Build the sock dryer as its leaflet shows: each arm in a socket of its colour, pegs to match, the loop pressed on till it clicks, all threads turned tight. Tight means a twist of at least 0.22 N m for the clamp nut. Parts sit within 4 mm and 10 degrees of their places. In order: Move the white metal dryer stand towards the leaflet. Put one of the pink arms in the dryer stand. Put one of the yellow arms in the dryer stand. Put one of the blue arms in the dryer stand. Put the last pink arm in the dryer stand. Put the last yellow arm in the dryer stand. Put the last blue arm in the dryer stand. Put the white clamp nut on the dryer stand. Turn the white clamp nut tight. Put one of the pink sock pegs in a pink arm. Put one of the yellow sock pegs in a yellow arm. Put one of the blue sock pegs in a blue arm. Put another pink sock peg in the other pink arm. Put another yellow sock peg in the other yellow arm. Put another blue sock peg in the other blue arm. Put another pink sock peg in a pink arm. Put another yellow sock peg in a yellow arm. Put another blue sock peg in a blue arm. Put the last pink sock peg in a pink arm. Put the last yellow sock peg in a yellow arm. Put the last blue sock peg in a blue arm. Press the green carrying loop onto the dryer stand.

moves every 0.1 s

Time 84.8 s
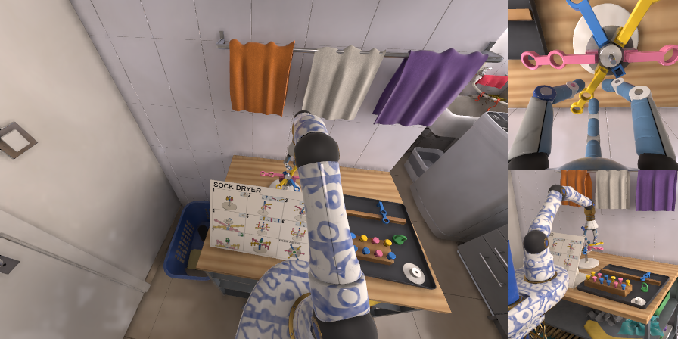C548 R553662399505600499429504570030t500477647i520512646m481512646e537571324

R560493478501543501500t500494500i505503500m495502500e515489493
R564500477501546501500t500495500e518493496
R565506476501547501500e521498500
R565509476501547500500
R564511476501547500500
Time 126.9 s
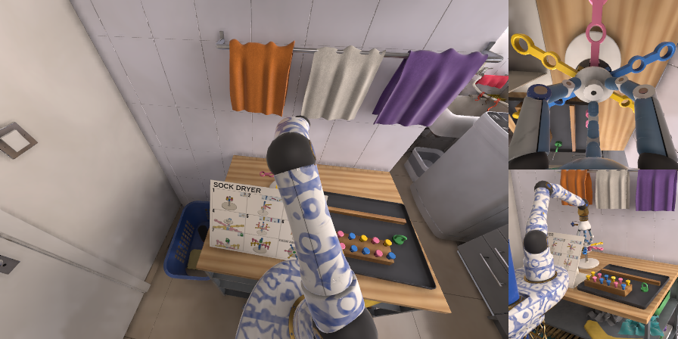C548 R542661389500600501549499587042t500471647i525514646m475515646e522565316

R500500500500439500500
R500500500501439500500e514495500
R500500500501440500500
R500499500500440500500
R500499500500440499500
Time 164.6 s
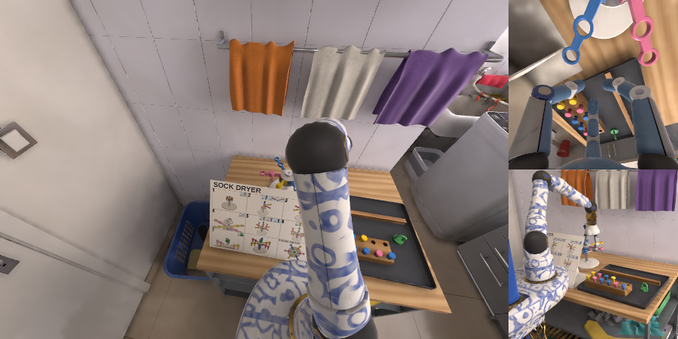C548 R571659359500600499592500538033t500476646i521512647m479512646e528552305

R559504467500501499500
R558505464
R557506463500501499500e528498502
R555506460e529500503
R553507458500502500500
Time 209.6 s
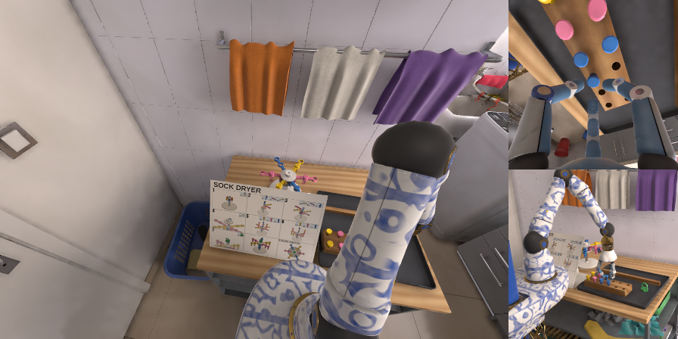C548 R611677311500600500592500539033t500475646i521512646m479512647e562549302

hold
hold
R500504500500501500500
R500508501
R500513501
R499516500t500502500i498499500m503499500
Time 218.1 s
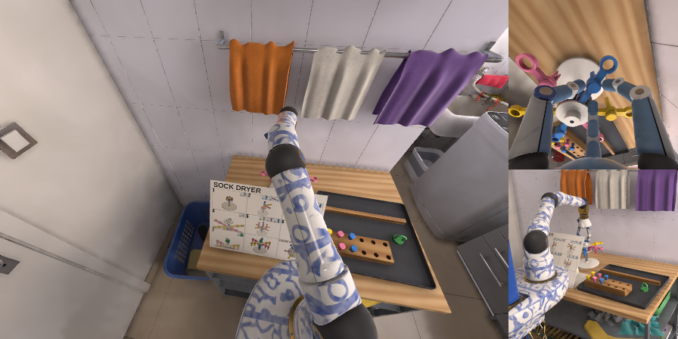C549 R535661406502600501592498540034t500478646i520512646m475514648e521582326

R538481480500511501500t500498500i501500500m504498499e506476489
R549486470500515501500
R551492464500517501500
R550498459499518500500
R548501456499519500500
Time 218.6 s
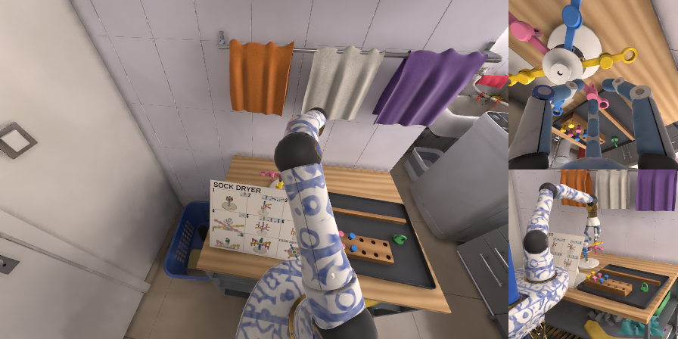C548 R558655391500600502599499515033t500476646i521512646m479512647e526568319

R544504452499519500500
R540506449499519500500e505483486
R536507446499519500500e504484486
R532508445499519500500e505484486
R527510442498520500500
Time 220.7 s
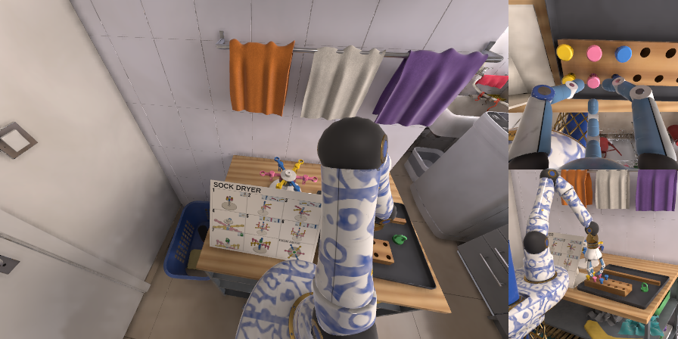C548 R588678315500600500577500436033t500476646i521512646m479512647e540550305

R500513501
R500515501t500502500i498499500m503499500
R500512500t500508500i493496500m505498500
R500507500t500504500i496498500
R500503500t500504500i496498500m505497500
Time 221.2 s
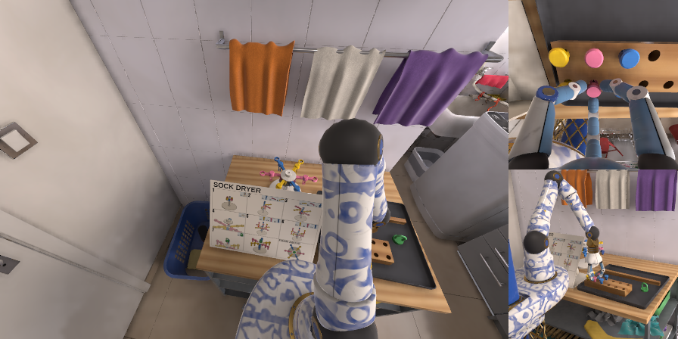C548 R588684315500600499577500436023t500481646i517510646m483510647e543554310

Rt500502500m502498500
Rt500504499i495497498m505497498
Rt500508496i490494495m510494494
R500496500t500510495i486492493m514492492
R500491500t500508496i489494494m511494494
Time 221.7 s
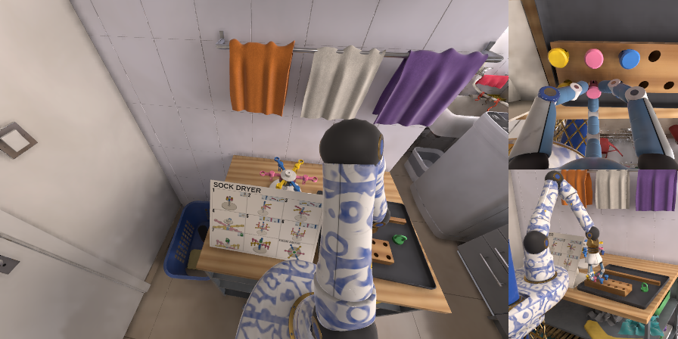C548 R588683315500600499577500436019t500483646i516508646m485509646e543553309

R500483500t500506498i492496496m508495496
R500476500
R500471500t500506497i491496495
R500471499t500508496i490495495m510494495
R500477499t500509496i488494494m512494494
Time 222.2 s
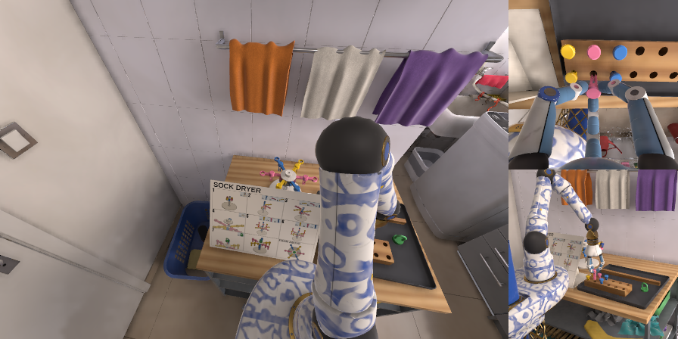C548 R588671315500600500577500436019t500483646i515508646m485509646e538547300

R500486500t500509496m512493493
R500493500
Rt500507497i490495496m510494495
Rt500506497i492496496m508496496
hold
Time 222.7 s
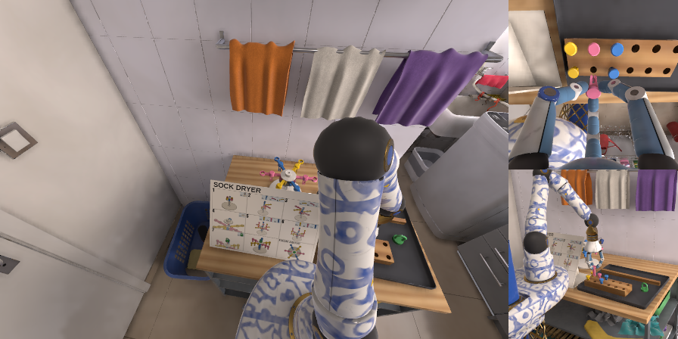C548 R588667315500600500576500436019t500483646i515508646m485509646e536545297

hold
hold
R500497509e495504505
R500494521e491507509
R499489538
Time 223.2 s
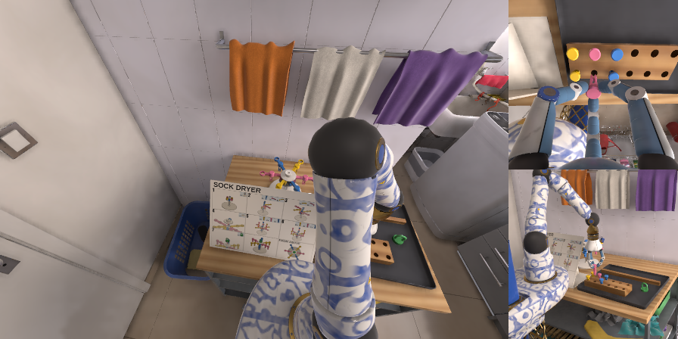C548 R588666319500600499577500436019t500483646i515509646m485509646e534546299

R497485551
R491482559500499500500
R486480561t500508497i490495495m510494495
R481479561501499500500t500509496i488494494m511493494
R476479559501499500500m512493494e485515513
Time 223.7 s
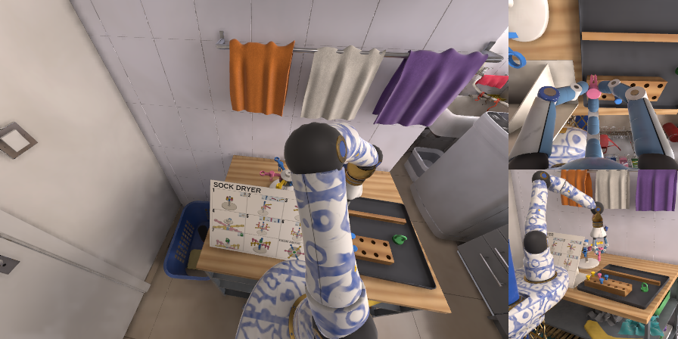C548 R583656349500600499577499437019t500483646i515509646m485509646e526554306

R469479556e485515512
R464479554e486515510
R460480550501499501500e487514508
R455481546
R449483541501499500500
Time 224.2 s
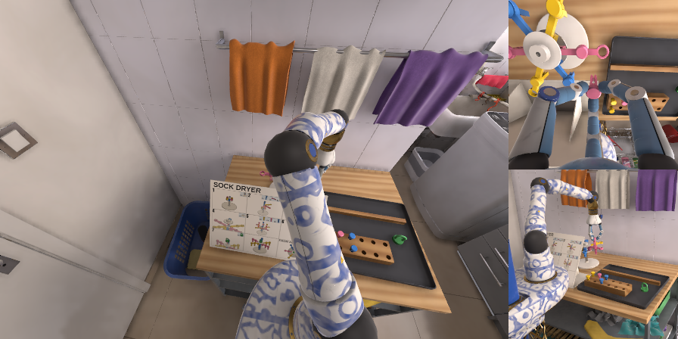C548 R563646376500600499578499438019t500483646i515509646m485509646e519562312

R445486536501499500500
R441488530
R439491525500499501500
R436497519e481515502
R437503514e479516500
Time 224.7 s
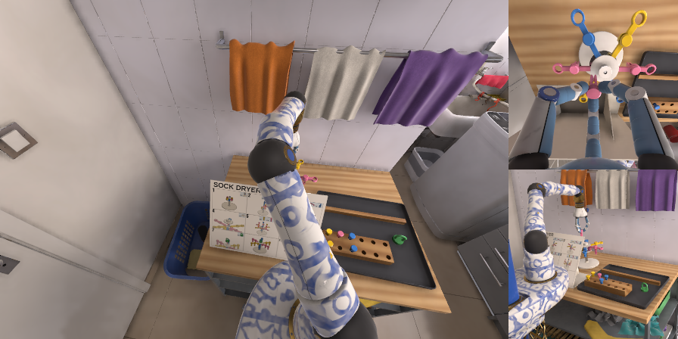C548 R531641391501600499579499439019t500483646i515509646m485509646e510569314

R446512508501499501500e480515499
R457519503e483513498
R475521501
R490517500t500506497i492496496m508496496
R498511500
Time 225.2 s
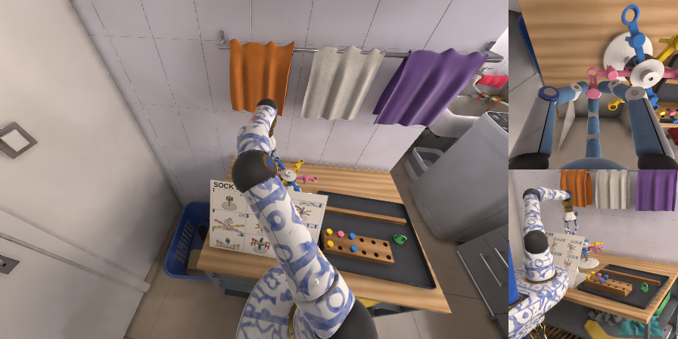C548 R512649393500600499580499440019t500483646i515509646m485509646e503575314

R500505500500500500500
Rt500506498m508495496
R501500500
hold
hold
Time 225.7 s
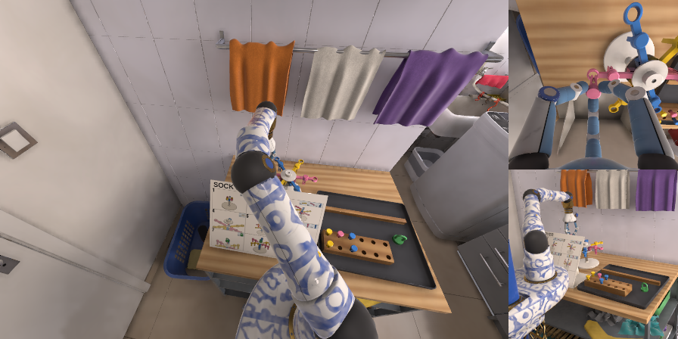C548 R512651393500600499580499440019t500483646i515509646m484509646e502576314

R500501499501500501500
R500502499
R500502499501500501500
R500503500
R500504500
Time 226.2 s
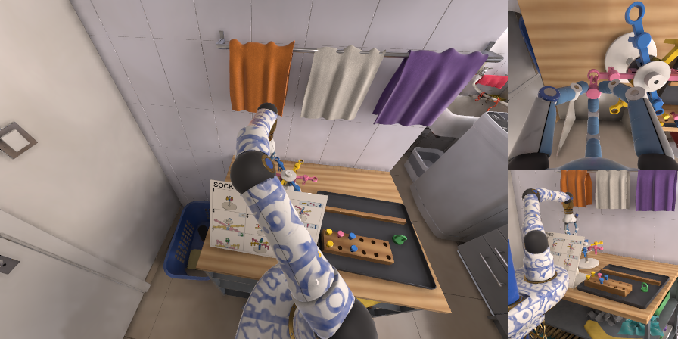C548 R512652393499600501580501440019t500483646i515509646m484509646e502575313

R500505500
hold
hold
hold
R500506500
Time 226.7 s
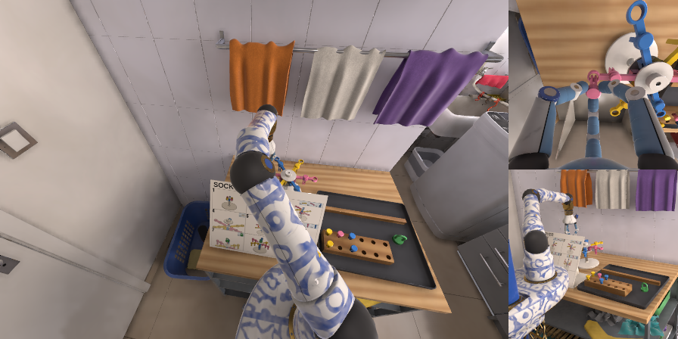C548 R512653393499600501580501440019t500483646i515509646m484509646e502576313

R500513500
R500520500
R500523500
R500519500
R501512500t500505498i494497498m506497498
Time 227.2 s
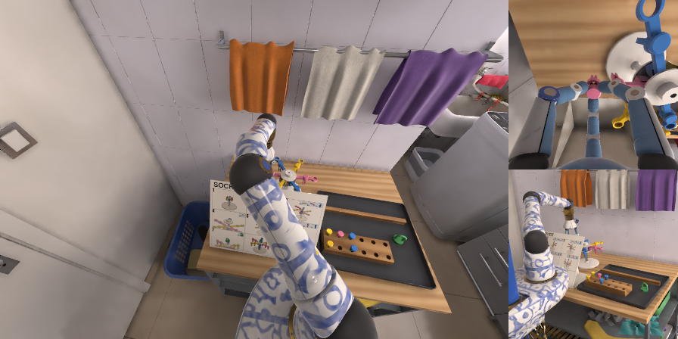C548 R512662393499600500580501440019t500483646i515509646m484509646e501579315

R501506500t500502499i498499499m502499499
R500502500t500499500i501500500m499500500
Rt500499500i502501500m499501500
Rt500498500m499501500
Rt500498500i503502501m499501500
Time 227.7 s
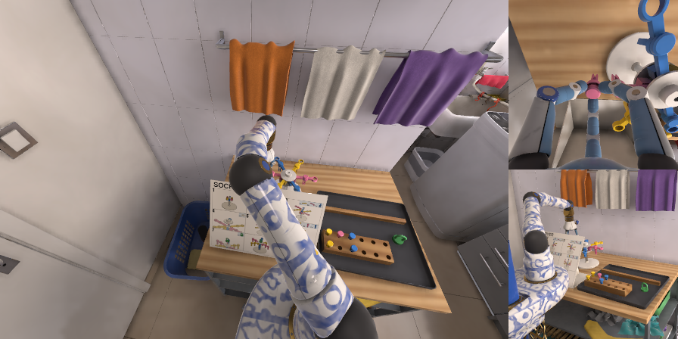C548 R512664393499600501580501440023t500481646i515509645m482510647e501580315

Rt500496499i505503501m498502499
Rt500497500
Ri506503502m498501500
Ri506503502
Ri506503502
Rt500501500
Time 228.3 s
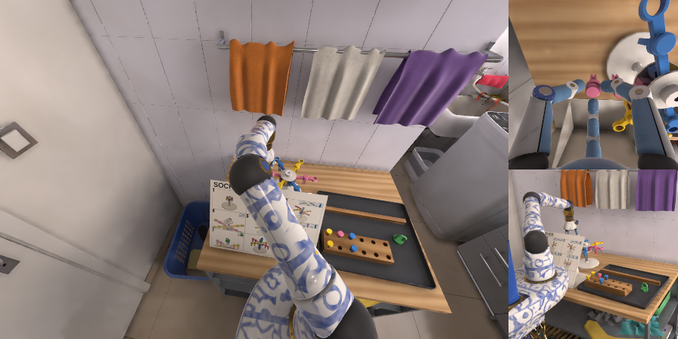C548 R512664393499600501580501440029t500477646i519511645m480512646e501580315

Ri506504503
hold
Rt500499500i500500501
R500498500i498499499
R500491500t500498500m499501500
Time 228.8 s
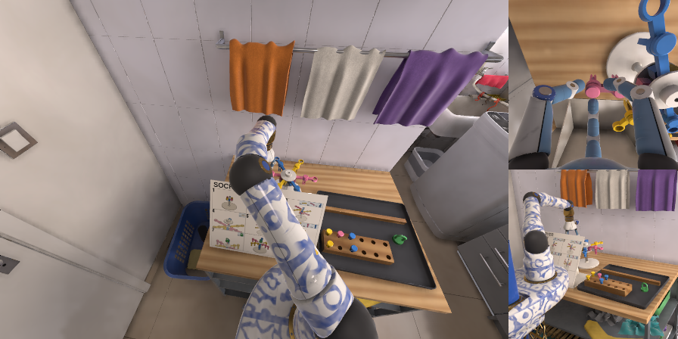C548 R512663393499600501580501440032t500477646i522513647m480512646e501580315

R501481500
R503464499
R507448500
R513440499499501500500e513481496
R520439499499502500500e516482497
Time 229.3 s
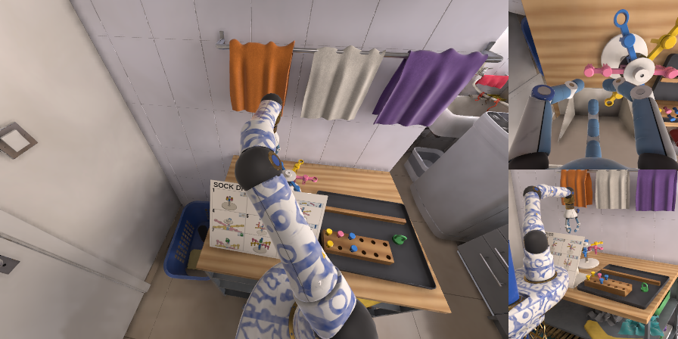C548 R516640393499600501579501439033t500476646i521513646m479512646e505572313

R527441498499503500500e520482498
R533443496499504500500e523483499
R539448492499504500500e524484499
R544453489499505500500e524484497
R549459484500506500500e523483495
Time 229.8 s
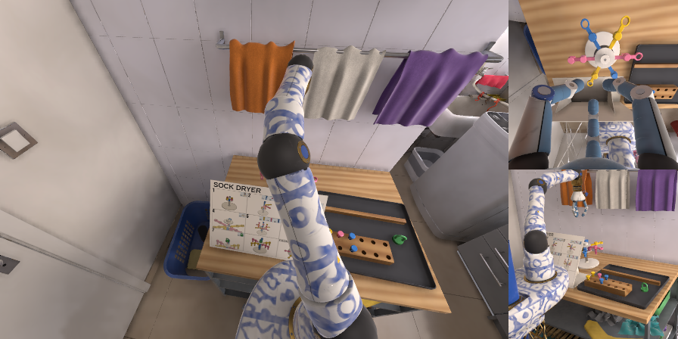C548 R535612390499600500574501433033t500476646i521512646m479512646e516562311

R552465480500506500500
R552474473499507500500
R552483466499508500500
R549494459499508499500
R544503454499508499500e502480474
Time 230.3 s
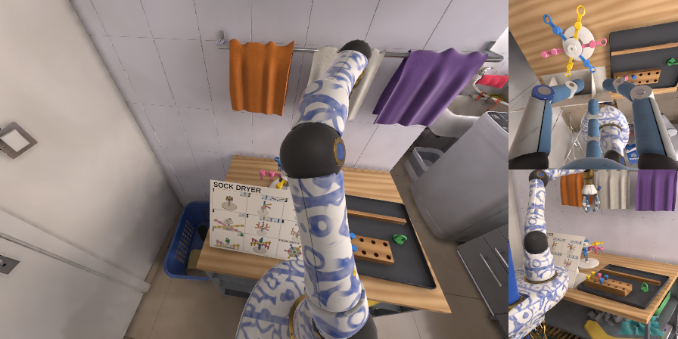C548 R562603373499600501564501424033t500476646i521512646m479512646e525551303

R537513450499509499500e498481471
R531522448499508499500e498481469
R524530447499507499500e498483469
R518536448499507499500
R512542451499506499500
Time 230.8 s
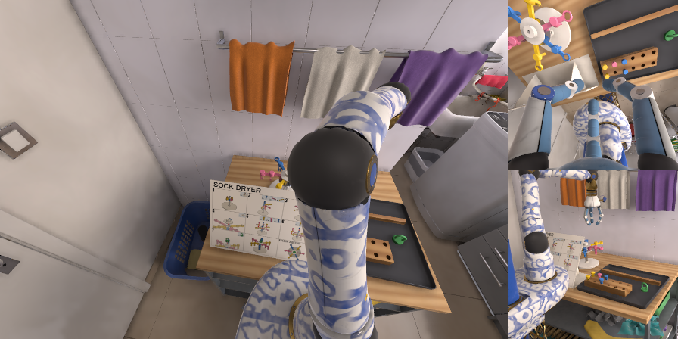C548 R576617346499600501553502415033t500476646i521512646m479512646e525542286

R508546453499505499500
R504550457499505499500
R501552461499505499500
R500555466499504499500
R499557470499503499500
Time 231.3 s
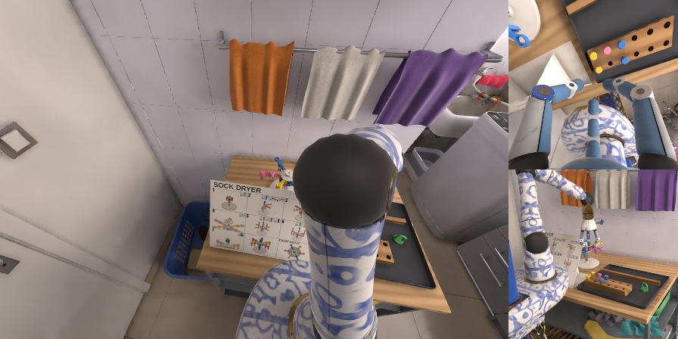C548 R578644325499600500546501411033t500476646i521513646m479513646e525539280

R498559476
R497559482500501499500
R498553488
R499545493501501500500
R500532497501501500500
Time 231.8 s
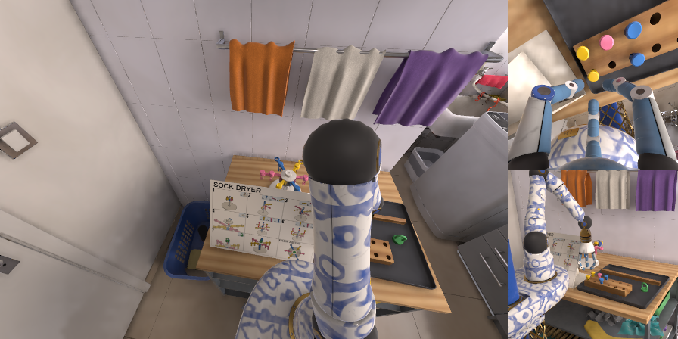C548 R577672317499600499544500410033t500476646i521513646m479513646e532545295

R500520499
R499510500
R500504500
hold
hold
hold
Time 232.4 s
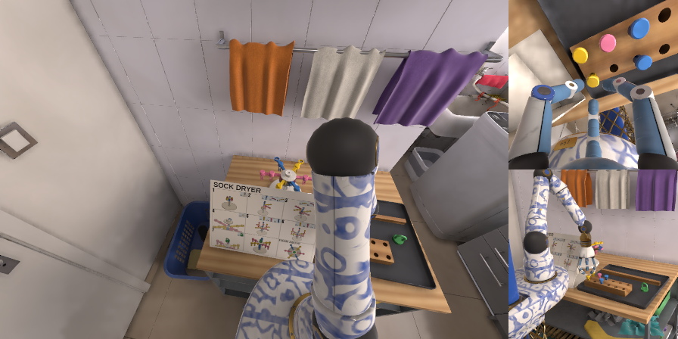C548 R577677317499600500544500410033t500476646i521513646m479513646e534547300

R500504501
R500508501500500499500
R500513501
R500516501t500502500i499499500m502499500
R500513501t500507500i494496500m507496500
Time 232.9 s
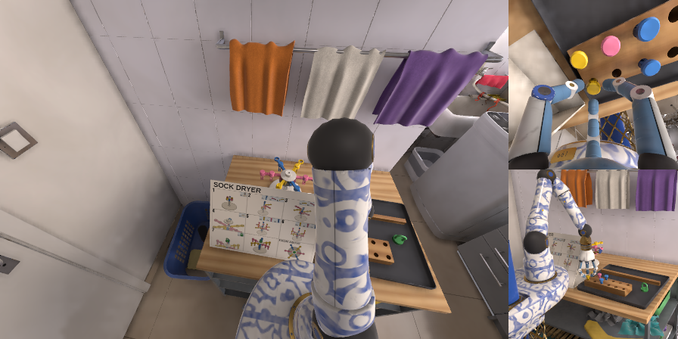C548 R578683318500600500544499410032t500477646i521512646m480512646e536550304

R500508500t500501500i499499500m501499500
Rt500504499i494497498m506496498
R500501500t500503500i498499500m503498500
Ri497498501
R500499500t500499500i501500500m499500500
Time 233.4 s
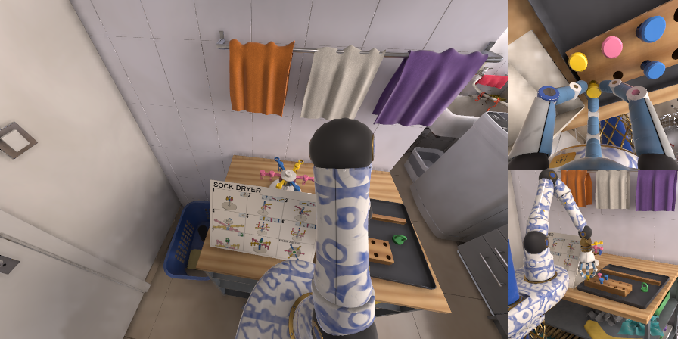C548 R577684318500600500544500410022t500481646i517510647m484509647e537551306

R500496500t500502498i495497497m505497497
R500491500t500507496i490494494m511494494
R500483500t500509496i488494494m513493493
R500476500m511494494
R500471499
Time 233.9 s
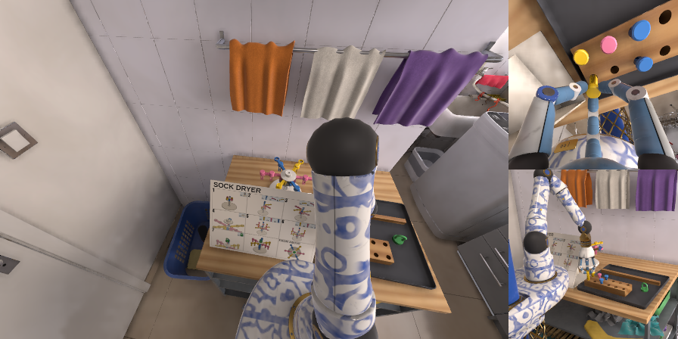C548 R577676318500600500544500410019t500482645i515509645m485508645e534547300

R500471499
R500478500
R500486500e492496490
R500493500
hold
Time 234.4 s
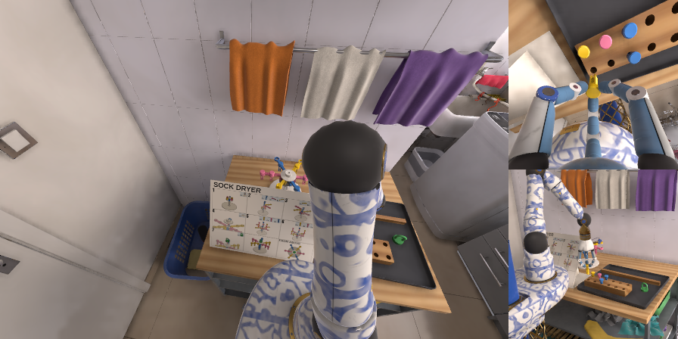C548 R577667318500600500544500410019t500482645i515509645m485508645e530543291

hold
hold
R500491501
R501480503
R502464508
R503451517
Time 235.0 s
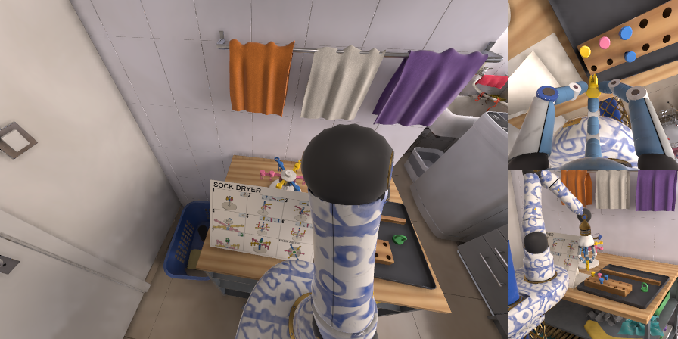C548 R578659319500600500544500410019t500482645i515509645m485508645e529540285

R503447529499499501500e488498488
R502450540e489505505
R499458550498500501500
R494467556
R485478560499500501500
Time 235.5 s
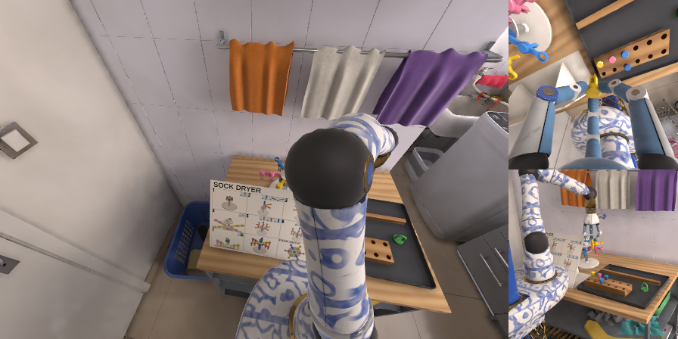C548 R577635341500600499544499410019t500482645i515509645m485508645e523543288

R475488560499499502500
R463498554499499502500
R454507546499500502500
R445514534
R440519523500500502500
